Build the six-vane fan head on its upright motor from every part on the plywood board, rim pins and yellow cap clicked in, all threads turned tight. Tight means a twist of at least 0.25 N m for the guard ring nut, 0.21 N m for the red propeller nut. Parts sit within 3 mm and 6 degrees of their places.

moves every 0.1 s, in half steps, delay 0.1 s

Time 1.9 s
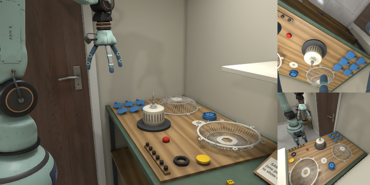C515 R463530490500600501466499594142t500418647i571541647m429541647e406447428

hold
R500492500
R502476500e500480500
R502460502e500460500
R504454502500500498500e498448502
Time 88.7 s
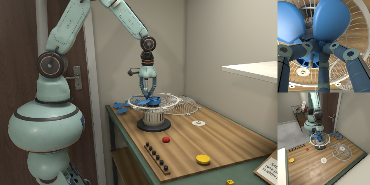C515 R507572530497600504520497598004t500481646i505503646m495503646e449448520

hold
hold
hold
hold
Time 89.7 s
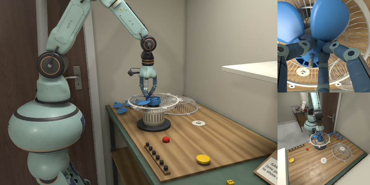C515 R507572530497600504520497598013t500473645i507503647m492504647e449448520

Rt500501501
hold
Rt500503501
hold
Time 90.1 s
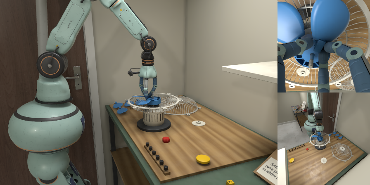C515 R507572530497600504520497598015t500473646i508505646m491504647e449448520

hold
hold
R500492500
R500482500502498500500
R502474506508494494500
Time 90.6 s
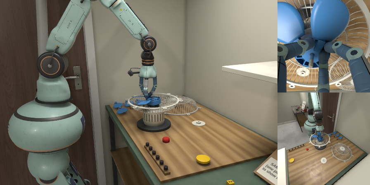C515 R507571530497600504520497598015t500474646i509505646m491504647e448448519

R505472512513490489500
R503482512
R503496510504498498500
R502510506
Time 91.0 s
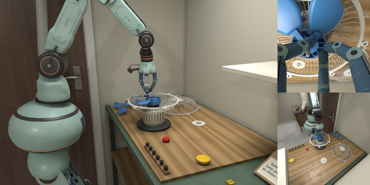C515 R507566532502599510515490598015t500474646i509505646m491504647e444446519

R500520502
R498524500
R498524498t500499501
R494530500
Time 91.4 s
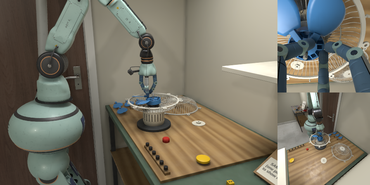C515 R508569532502599510515489598014t500475645i509505646m491504647e446447519

R494532502t500496503
R494524504t500494504
Rt500490506
Rt500486506
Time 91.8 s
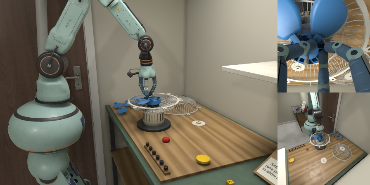C515 R507572532503600509515490598012t500478644i509505646m491504647e447447519

Rt500483507
R496520504t500480506
R500508506504506504500t500479506
R502492508504510504500t500478505
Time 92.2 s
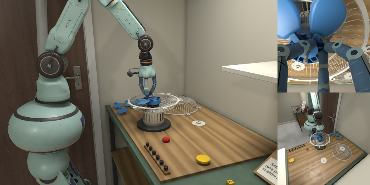C515 R507571532503600509515491598014t500475647i509505646m491504647e446447519

R497476512504502502500t500481503
R485462519502486498500t500505498
R459462547500458496500t500514496
R435470576496430494500t500515496
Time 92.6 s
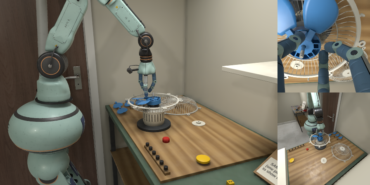C515 R505565536502599510510490599023t500461650i509505646m491504647e440444520

R422484591494414494500
R422500591496408494500t500505499
R423526587496404496500
R427550583496402496500
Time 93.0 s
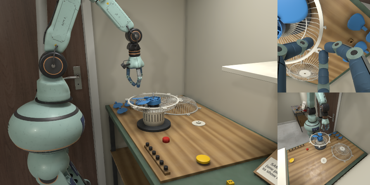C515 R488564555502600507448495585015t500473647i509505646m491505647e432441526

R435570576496404498500
R440582570496408498500
R442594566496410498500
R444598562498412500500
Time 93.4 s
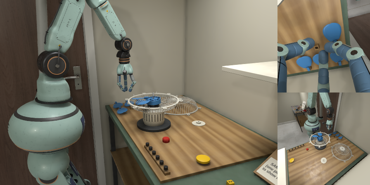C515 R474579571501600503405500530015t500474647i509505646m491505647e438447540

R449596557498418500500
R455594551498428500500
R470580532500454500500
R489560513502480500500
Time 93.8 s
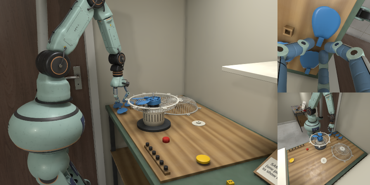C515 R464599583500600500403500474015t500474647i509505646m491505647e445459556

R496534502
hold
R500500500
R500500500500500500500
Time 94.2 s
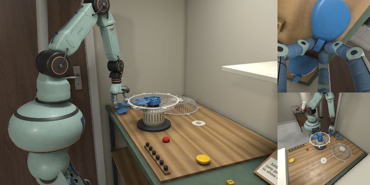C515 R463605584500600501405500469015t500474647i509505646m491505647e447462559

hold
R504500502
R506500502
hold
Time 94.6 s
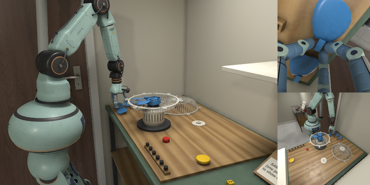C515 R464605584500600501405500469015t500474647i509505646m491505647e447462559

Rm500500499
Rm501500499
Rm501499498
Rt500505500i496498500m504497500
Rm499500500
Rt500505500i496498500
Rt500505500i497498500
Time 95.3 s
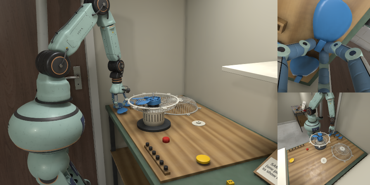C515 R464605584500600501405500469011t500478647i507504647m492505647e447462559

Rt500504498i495497496m506496497
Rt500509495i488492491m514492492
R500498500t500515493i482488486m521488487
Rt500515493i481488485m520488486
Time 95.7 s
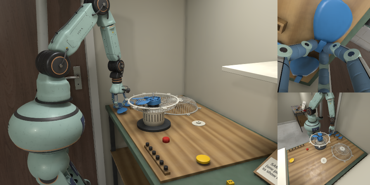C515 R464605584500600501405500469007t500480646i505504646m494505646e447462559

R500496502
R500478500500502500500
R506456496500510500500
R519440481500538500500
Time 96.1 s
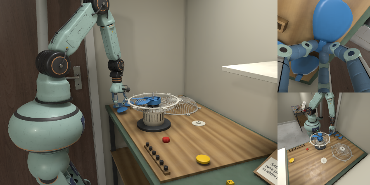C515 R464602584500600501404500470005t500480646i505503646m495503645e445458556

R534432468500570502500
R544428459500590502500
R545426455500600502500
R545426453500600502500
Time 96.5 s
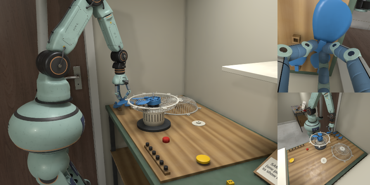C515 R472587576500600502403499525005t500480646i505503646m495503645e440449542

R547428453500600504500
R551432453500602504500
R551438451498602504500
R553448449498600504500
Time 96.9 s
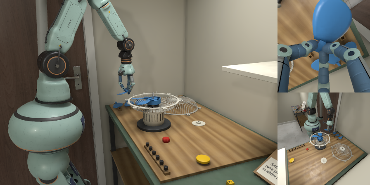C515 R482571566498600504448496585005t500480646i505503646m495503645e436443531

R553458447498600504500
R557468444498602504500
R561478442498602506500
R562496438498600506500
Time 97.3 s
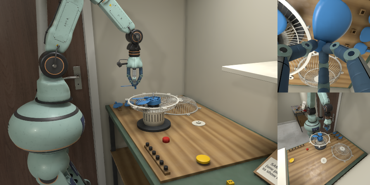C515 R494563554498600505522496598005t500480646i505503646m495503645e437443525

R564510434496600506500
R564516434496598506500
R560518440496588504500
R547522453498570504500
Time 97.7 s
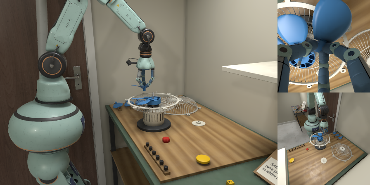C515 R508565540496600506582500557005t500480646i505503646m495503645e447448522

R530524468498546502500
R515516483498524500500
hold
R500500500
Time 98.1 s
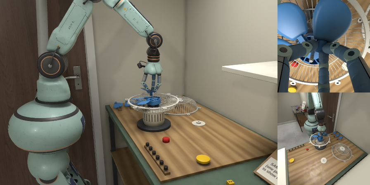C515 R514568534496600506595502531005t500480646i505503646m495503645e451450521

hold
Rt500517492i478488483m521488485
R500504500498498502500t500519490i476486480m523487482
R500508500498498504500t500520490i475486480
R502510500498500504500m523487481
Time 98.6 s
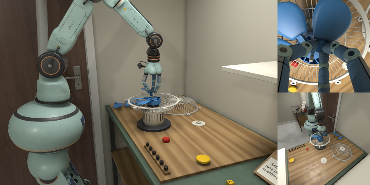C515 R514569534495600505595503531005t500480646i505502646m495503645e452451521

R502510500
R500512500
R498512500
R500512500
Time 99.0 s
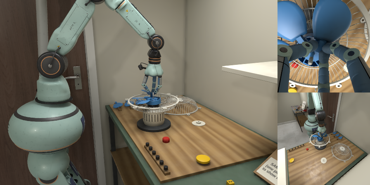C515 R514571534494600505595504531005t500480646i505502646m495503645e454452521

R500514500
R500514500
R500498500
hold
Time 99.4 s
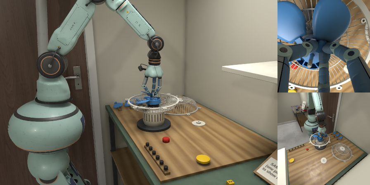C515 R514572534494600505595504531005t500481646i505502646m496503645e454452521

hold
hold
R500500500
hold
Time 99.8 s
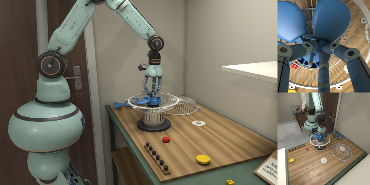C515 R514572534494600505595504531005t500480646i505502646m495503645e454452521

Rt500492500i503502501m496502502
Rt500490499
hold
Rt500494499i501502500
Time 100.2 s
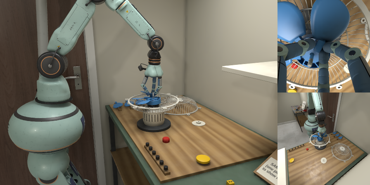C515 R514572534494600505595504531015t500472645i508504647m492504646e454452521

Rt500501501i501502500
Rt500503501i501501500
Rt500504501
hold
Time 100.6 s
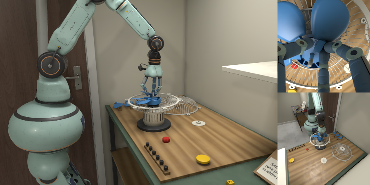C515 R514572534494600505595504531015t500473646i508505646m492505647e454452521

hold
hold
R500492500
R502482500500500498500
R506474500499498482500
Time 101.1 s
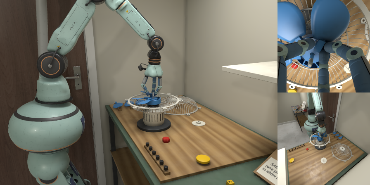C515 R514570534494600505595504531014t500474646i509505646m492505647e453451521

R510474501498496468500
R510482503499496476500
R508496503t500499501
R508512501
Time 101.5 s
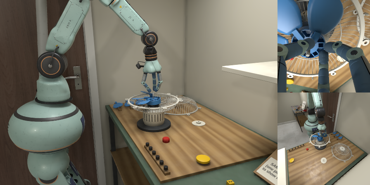C515 R516566534510599504594489533014t500474646i509505646m492505647e447447521

R504520500
R498524500
R496526502
R498532504
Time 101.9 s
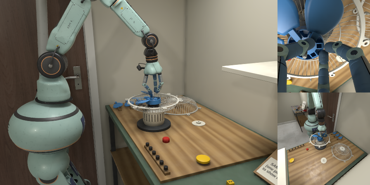C515 R517569534510599504594489533013t500476645i509505647m492505647e449449521

R500534506t500496502
R500526506t500494503
R500520506t500491505
Rt500489506
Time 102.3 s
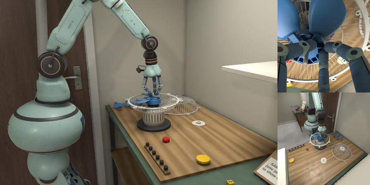C515 R516572535509600503594490534012t500478644i509505647m492505647e450449522

Rt500486507
R502518504t500483507
R504506504502504498500t500481506
R504492504t500480505
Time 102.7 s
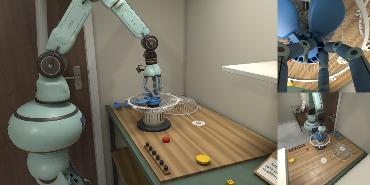C515 R517571535509600503594491534013t500476647i509505646m492505647e450449522

R499476508502496498500t500482503
R493460520500482498500t500500498
R485458551496452498500t500512496
R477468584494422498500t500514496
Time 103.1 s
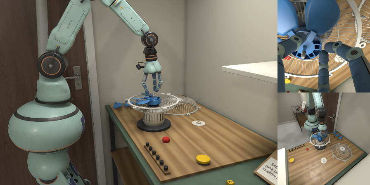C515 R516565538510599503590490542023t500461650i509505647m492505647e445447523

R470488600492404500500
R468506602492398500500t500505499
R470524600492396500500
R470536598492398502500
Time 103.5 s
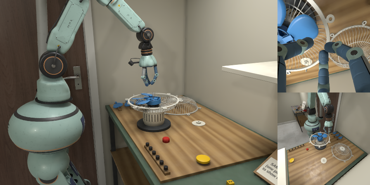C515 R509563560508600503540494592015t500473647i509505647m492505647e444448531

R470546598494398502500
R470554598494396502500
R472556596496398502500
R472558596496398502500
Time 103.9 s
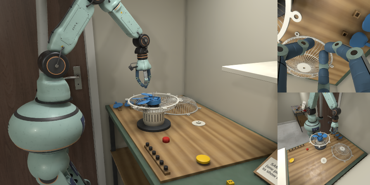C515 R503574581505600501464500593015t500474647i509505647m492505647e449455544

R470560596496396502500
R470560596498396502500
R470560596498396502500
R470560594500398502500
